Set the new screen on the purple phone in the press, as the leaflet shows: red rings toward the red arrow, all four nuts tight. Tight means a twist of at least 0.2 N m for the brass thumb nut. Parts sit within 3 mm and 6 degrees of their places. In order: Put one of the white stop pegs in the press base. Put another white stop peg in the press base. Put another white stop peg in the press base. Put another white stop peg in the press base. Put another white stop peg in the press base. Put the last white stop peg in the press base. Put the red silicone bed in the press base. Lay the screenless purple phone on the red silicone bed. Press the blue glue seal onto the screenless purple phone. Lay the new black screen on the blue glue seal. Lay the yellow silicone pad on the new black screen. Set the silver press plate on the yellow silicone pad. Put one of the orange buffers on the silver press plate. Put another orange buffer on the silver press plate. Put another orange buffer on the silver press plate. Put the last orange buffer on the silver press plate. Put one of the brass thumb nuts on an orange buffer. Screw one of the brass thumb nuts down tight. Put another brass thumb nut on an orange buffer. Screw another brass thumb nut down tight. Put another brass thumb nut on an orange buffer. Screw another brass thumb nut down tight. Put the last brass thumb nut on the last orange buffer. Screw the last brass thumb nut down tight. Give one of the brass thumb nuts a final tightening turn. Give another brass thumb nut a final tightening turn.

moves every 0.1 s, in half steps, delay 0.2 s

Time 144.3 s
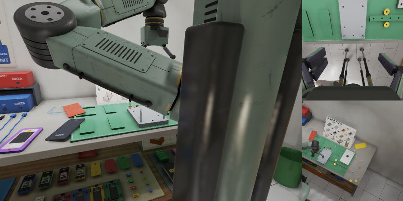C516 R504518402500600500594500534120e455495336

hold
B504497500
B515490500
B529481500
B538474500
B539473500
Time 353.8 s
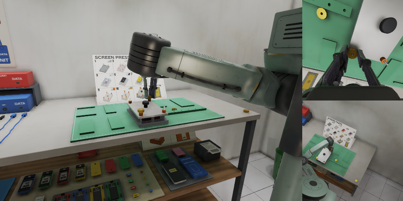C516 R500551448500600500416500445023e500502359

R504500500500614500500e501496503
R504500500500612500500
R503500499498616499500
R503500499498618499500
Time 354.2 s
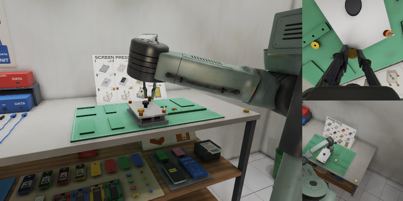C516 R499551448500600500403500524023e499506359

R503500499498616499500e503488499
R503500499498614499500
R503500499498616499500
R503500499498616499500e498510499
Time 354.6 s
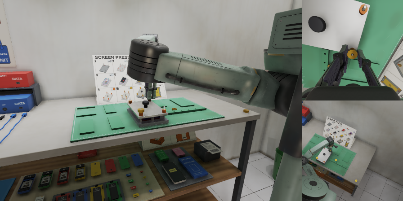C516 R500551449500600500452500588023e499506360

R503500499498614499500e503486497
R503500499498614499500
R503500499498616499500e500500500
R501500498498614499500
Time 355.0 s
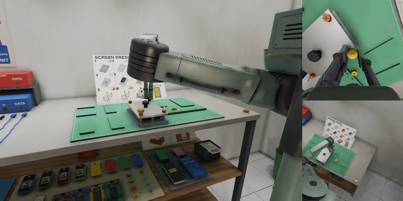C516 R500551449499600500533500594023e499506359

R501500498498610499500
R501500498498588499500
R501500498500562500515
R501500498500532500508
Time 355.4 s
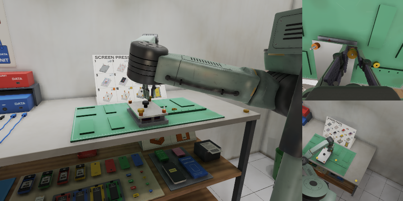C516 R500551449500600500590500543023e499507360

hold
hold
R500500500500492500500
R500500500500456500500
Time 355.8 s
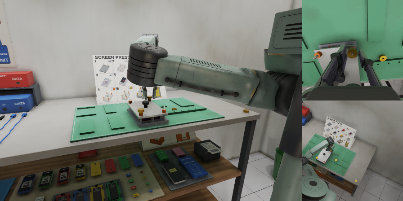C516 R500551448500600500597500524031e499509360

R500500500500414500500
R500500500500392500500
R500498500500388500500
R500498500500390500500
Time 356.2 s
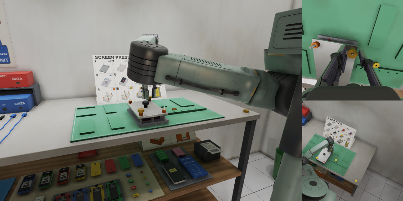C516 R500551448500600500579500561031e499507360

R500500500500388500500
R500500500500386500500
R500500500500386500500
R500500500500390500500
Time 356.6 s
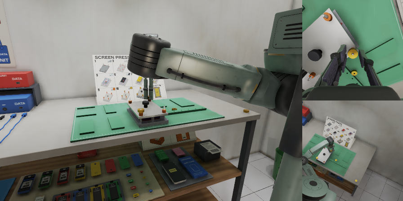C516 R500551448500600500511500599031e500503359

R502500501500388500500
R500500500500390500500
R500500500500390500500
R500500500500390500500
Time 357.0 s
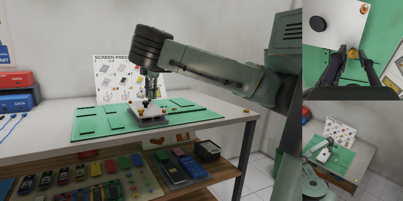C516 R500551448500600499435501576031e501498359

R500500500500390500500e503488497
R500498500500390500500e501498498
R500500500500388500500
R500500500500390500500e501498498
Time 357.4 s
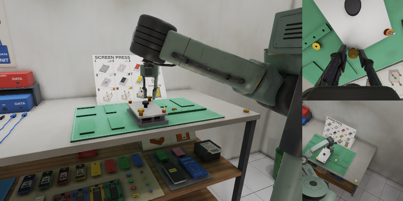C516 R500551448501600500400501506031e503494358

R500500500500388500500e499504497
R500500500500388500500
R500500500499388502500e498504499
R500498500499388502500
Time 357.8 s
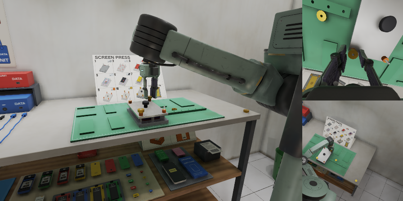C516 R500551448501600500426501433031e503494358

R500500500500388500500e499502497
R498500499500390500500e497510497
R500500500500390500500
R500502500500388500500e504488500
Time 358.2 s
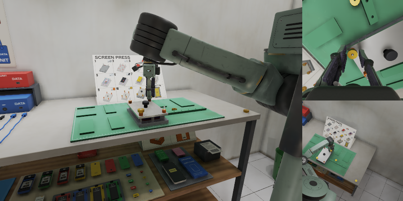C516 R500551448500600500498500400031e503493358

R500500500500392500500e498504499
R500500500500416500500
R500500500500444500500
R500500500500472500500
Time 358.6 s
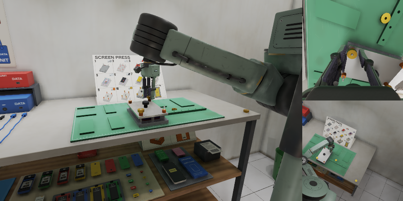C516 R500551448500600500569500427031e503494358

R500500500500490500500
hold
R500500500500500500481
hold
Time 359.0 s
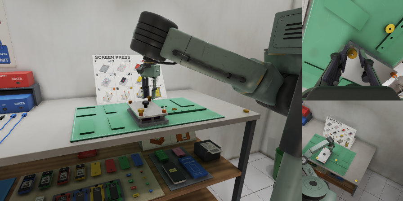C516 R500551448500600500581500441031e503493358

hold
hold
hold
hold
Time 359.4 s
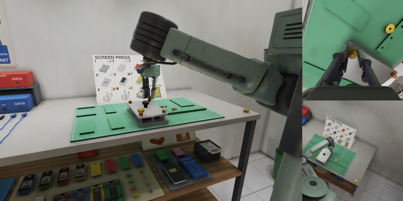C516 R500551448500600500581500441024e503493358

hold
hold
R500500500500546500500
R500500500500590500500
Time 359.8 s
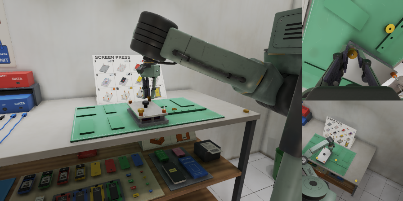C516 R500551448500600500581500441023e503493358

R500500500500612500500e488534502
R500500500500612500500
R502500501500612500500
R502500501500612500500
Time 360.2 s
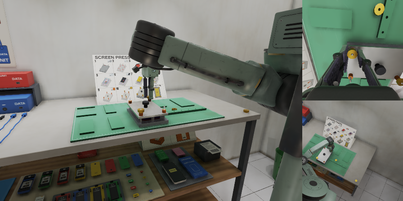C516 R500551448500600500532500405023e502497358

R502500501500612500500
R502500501500614500500
R502500501500612500500
R502500501500612500500
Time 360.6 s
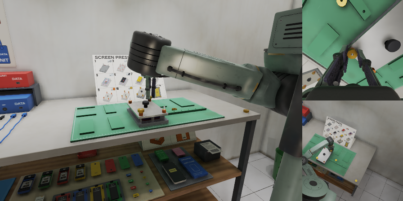C516 R500551448500600500454500411023e500502359

R502500501500612500500
R504500502500612500500e500500504
R504500500500614500500
R504500500498614499500
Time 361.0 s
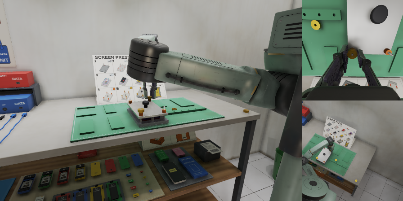C516 R499551448500600500404500472023e499506359

R504500500498614499500
R504500500498614499500e503488499
R503500499500612500500e503482497
R503500499500612500500
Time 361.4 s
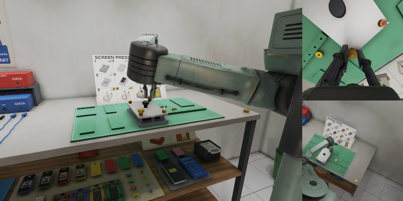C516 R499551449500600500414500551023e499507360

R503500499498614499500
R503500497498614499500e500500500
R503500497498612499500e503486497
R503500497498612499500
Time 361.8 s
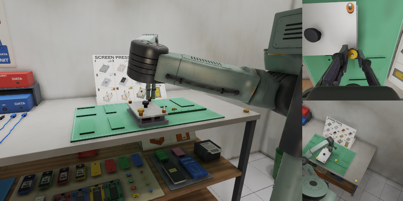C516 R500551449499600500477500597023e499507360

R503500497498612499500
R501500498498614499500e498508499
R501500498498612499500e503484499
R501500498498606499500
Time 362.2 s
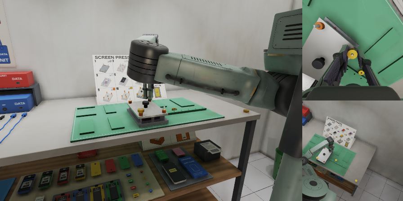C516 R500551449500600500555500583023e499507360

R501500498500586500500
R501500498500558500515
R501500498500530500508
hold
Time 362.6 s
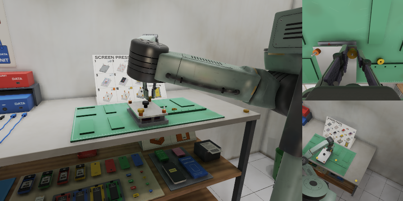C516 R500551449500600501595500530023e499506359

hold
R500500500500492500500
R500500500500454500500
R500500500500412500500
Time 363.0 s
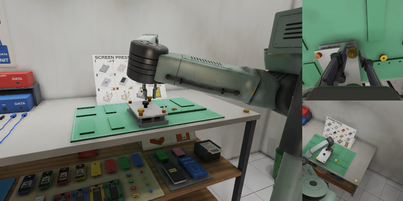C516 R500551448500600500597500522031e499507359

R500500500500390500500
R500500500498386499500
R500498500500384500500
R500500500500386500500e508470497
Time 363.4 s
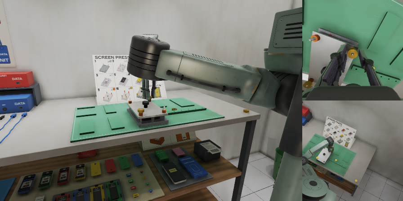C516 R500551448500600500566500575031e500504359

R500500500500386500500
R500500500500384500500
R500500500500386500500
R500498500500386500500
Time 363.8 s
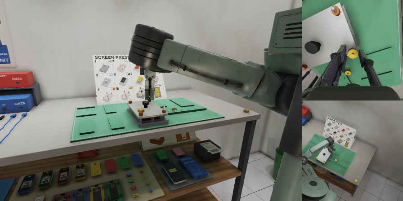C516 R500551448500600500489500599031e501498359

R500498500500388500500
R500500500500384500500e501498498
R500500500500386500500
R500500500500386500500e498506499
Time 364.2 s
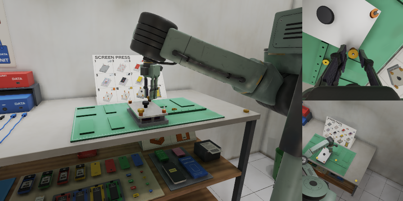C516 R500551448500600499419501559031e503493358

R500500500500384500500e499506497
R500502500500386500500
R500500500499384502500e498504499
R500498500499386502500
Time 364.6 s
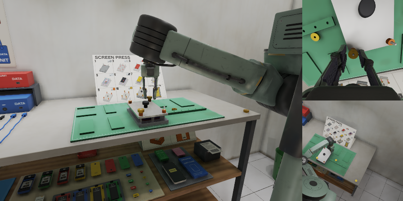C516 R500551448501600500402501480031e503494358

R500500500500386500500e501498498
R498500499500386500500e499506497
R500500500500384500500
R500500500500384500500e498502499
